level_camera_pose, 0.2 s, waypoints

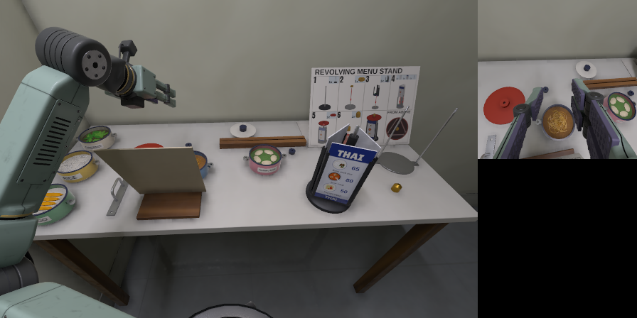R -204 259 525, 16 64 75, 99 -13 -11, 40. Base. Camera 549, 0 67 74, 100 0 0
R449565381516564575599487489040 B500500500

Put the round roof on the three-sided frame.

R437566388521563575598486485040
